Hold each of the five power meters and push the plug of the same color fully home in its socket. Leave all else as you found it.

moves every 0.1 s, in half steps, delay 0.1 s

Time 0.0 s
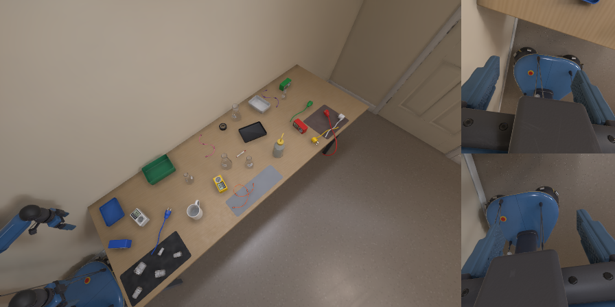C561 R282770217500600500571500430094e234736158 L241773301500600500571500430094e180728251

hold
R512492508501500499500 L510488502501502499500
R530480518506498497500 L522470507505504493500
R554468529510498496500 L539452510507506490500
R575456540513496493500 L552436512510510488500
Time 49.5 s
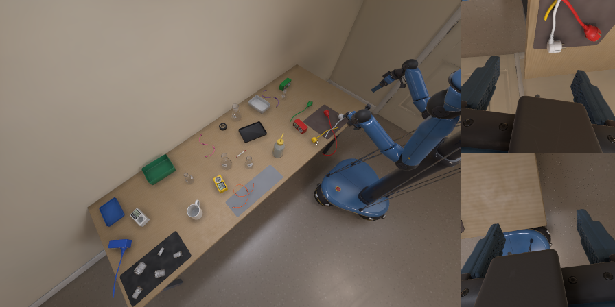C561 R746772529478594526578501563094e785748445 L677771453523585548442472577094e713745367

B500485499
B500489500
B500492500
hold
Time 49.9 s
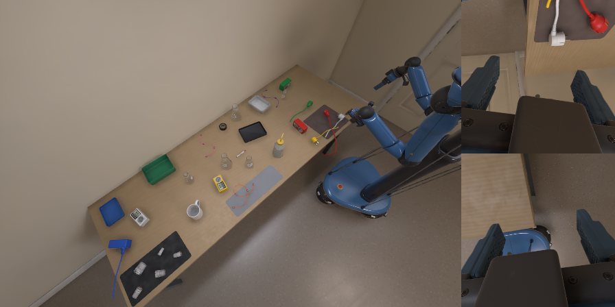C561 R751772533478594526578501563094e789748448 L682771457523585548442472577094e717745370

hold
hold
hold
hold
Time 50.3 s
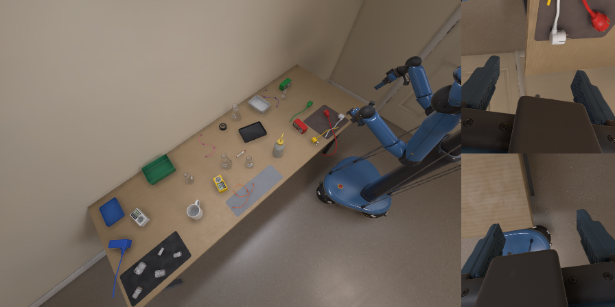C561 R751772533478594526578501563094e789748448 L682771457523585548442472577094e717745370

hold
R499500499 L500500500500502500500
R482504492500504500500 L486504499500510506500
R461510484499508499500 L469508499498520513500
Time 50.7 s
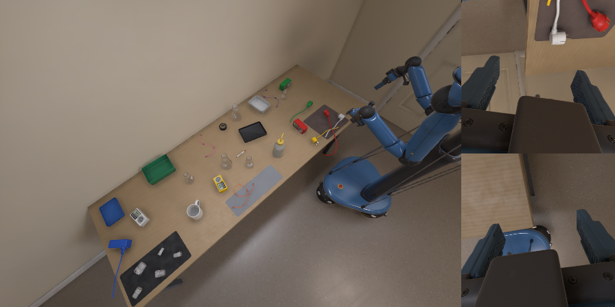C561 R751772532478594526578501562094e789748448 L682771457523585547444472578094e716746371

R439518475499512499500 L455514498496530517500
R425522468497514500500 L443518498498538521500
R419524465497516500500 L439520499498540524500
R419522465497516500500 L439518499498540524500
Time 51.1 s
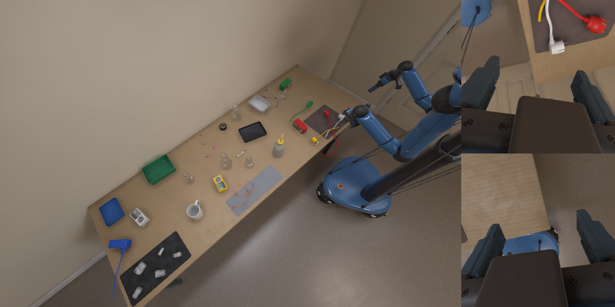C561 R737776527482595527584501554094e790748450 L671774457522589541469467589094e710748380

R419522465497516500500 L439518499498540524500
R419522465497516500500 L438518497496540525500
R419522465499514501500 L438518497495542524500
R419522465499514501500 L436518499495542524500
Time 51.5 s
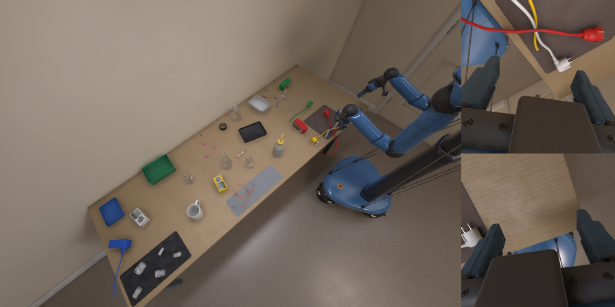C561 R719781519486595528590501543094e786748456 L658778457517593533504466594094e703748387

R418524464497516500500 L438518500498540524500
R419522465497516500500 L439518499498540524500
R421522464497516500500 L438518497498540524500
R421522464497516500500 L438516500498542524500
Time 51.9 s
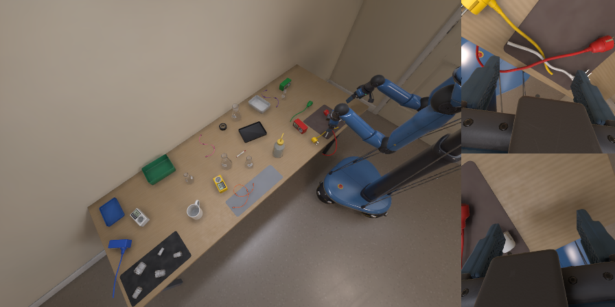C561 R701786512490595528595501532094e775747461 L644783457510596526538472588094e697748392

R421522464497514500500 L438516500496542525500
R419522465497514500500 L436516501496540525500
R419522465497516500500 L438516500498540524500
R421522464497516500500 L438516500498540524500
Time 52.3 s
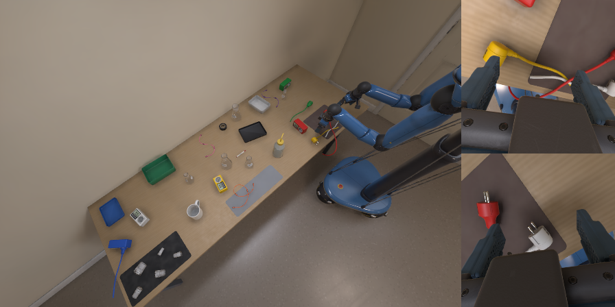C561 R683792504494596527598500520094e760744463 L630786457500597523568483571094e691747396

R426520467497514500500 L441514500498538524500
R436516472497512500500 L449512501498534521500
R451512477499508501500 L462510500498526515500
R465508483499506501500 L473506500500518511500
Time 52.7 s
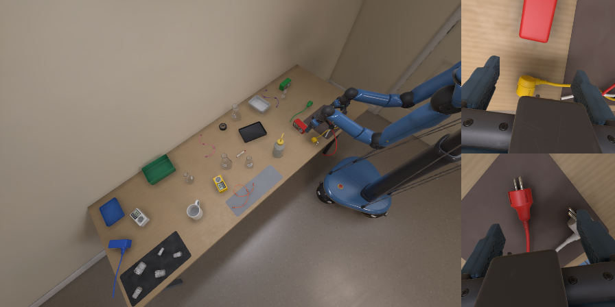C561 R667796498498596526600499510094e746738464 L618790457491597523587497550094e687746399

R482504492 L487502501
hold
hold
hold
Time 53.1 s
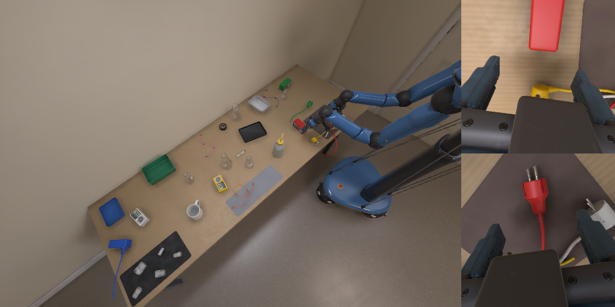C561 R664797496498597526600500507094e743737464 L615791457489597523589500545094e687746399

hold
R501506501500500500460 L495508510500498500481
R501514501500500500460 L491518522500496500500
R501524504500498500460 L484528536500494500500
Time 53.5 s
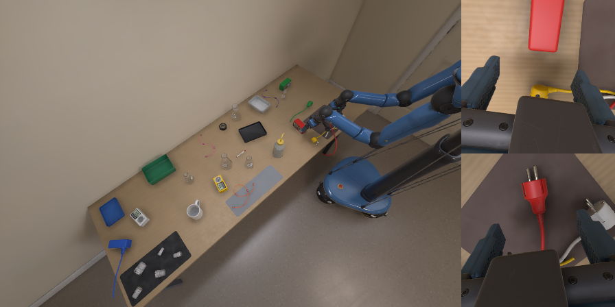C561 R664798496498597526600500508094e743737464 L614792459488597523589500546094e685746400

R500528506 L481534542500492500500
R501530504 L480534546500492500500
R501530504500498500466 L478534544500494500500
R500528506 L477534543500496500500
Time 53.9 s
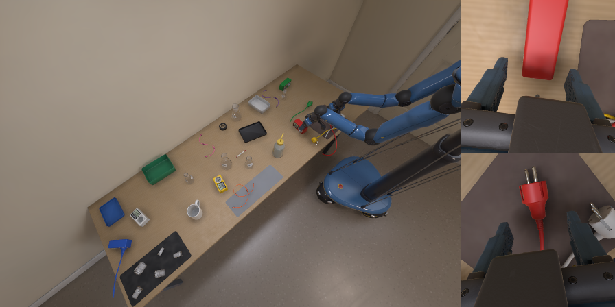C561 R664804497498597526600500509057e743737465 L610799468487597522586500551075e679743406

R500528506 L476534541
R500526506 L477532537501498501500
R500522506 L482528533
R500516506 L485520525
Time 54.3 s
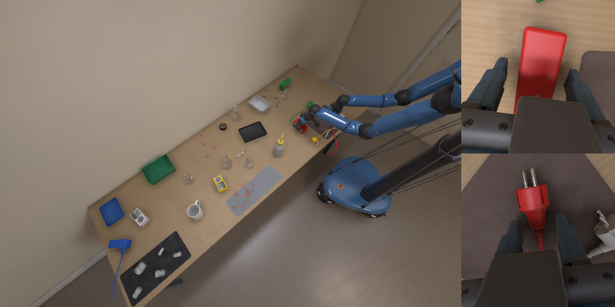C561 R664811499498597526600500509044e741735466 L605807477487597522585500552075e673739414

R500510503 L489510515
R500504500 L497504506
hold
hold
